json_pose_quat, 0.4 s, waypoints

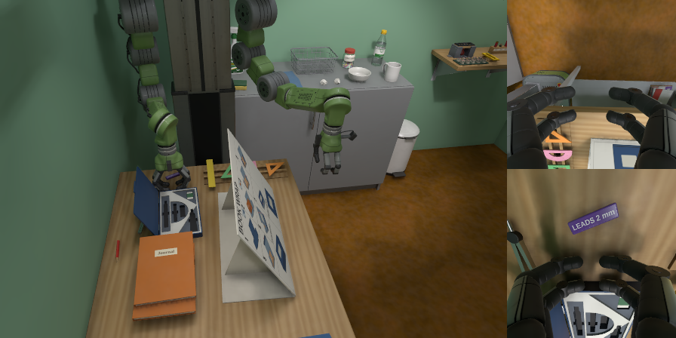R 399 -142 862, 14 0 -99, -8 100 -1, 20, tips 18 -18 131, 18 18 131, -18 18 131, -18 -18 130. L 451 388 942, 0 -1 -100, 100 0 0, 42, tips 18 29 131, 18 -29 131, -18 -29 131, -18 29 130. Base. Camera 1358 -29 1703, -77 14 -63, 16 99 2
{"right": {"position": [0.399, -0.142, 0.862], "rotation": [0.068, -0.038, 0.997, -0.001], "gripper": 0.020, "thumb": [0.018, -0.018, 0.131], "index": [0.018, 0.018, 0.131], "middle": [-0.018, 0.018, 0.131], "ring": [-0.018, -0.018, 0.130]}, "left": {"position": [0.451, 0.388, 0.942], "rotation": [0.003, 0.708, 0.707, -0.001], "gripper": 0.042, "thumb": [0.018, 0.029, 0.131], "index": [0.018, -0.029, 0.131], "middle": [-0.018, -0.029, 0.131], "ring": [-0.018, 0.029, 0.130]}, "base": [0.000, 0.000, 0.000]}

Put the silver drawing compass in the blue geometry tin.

{"right": {"position": [0.406, -0.142, 0.862], "rotation": [0.068, -0.051, 0.996, 0.000]}, "left": {"gripper": 0.043, "ring": [-0.018, 0.029, 0.131]}}
